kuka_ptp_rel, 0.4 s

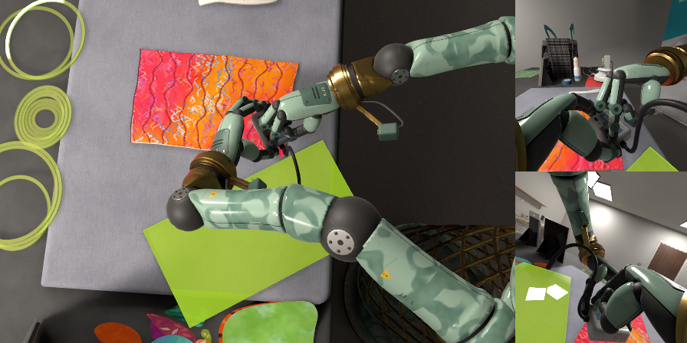R joints 76 0 90 59 -71 -16 -11, 465 183 971, -3 59 -80, 60 66 46, 0, tips 18 37 67, 15 40 104, 5 37 62. L joints 93 4 -48 50 -71 93 110, 485 177 952, -29 -65 -70, -89 46 -6, 56, tips 12 -9 104, 18 -79 107, 4 -76 105. Torso joints 717. Camera 332 351 1803, 14 -14 -98, -66 -75 2

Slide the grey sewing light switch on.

R: PTP_REL {A1 -2.00, A2 -1.20, A3 2.26, A4 -2.81, A5 1.18, A6 -1.35, A7 -4.31}
R: SET_index({index_x 0.4, index_y -1.0, index_z 0.0})
L: PTP_REL {A1 -0.03, A2 0.03, A3 0.00, A4 -0.08, A5 0.01, A6 0.00, A7 0.04}
L: GRIP(41.3)
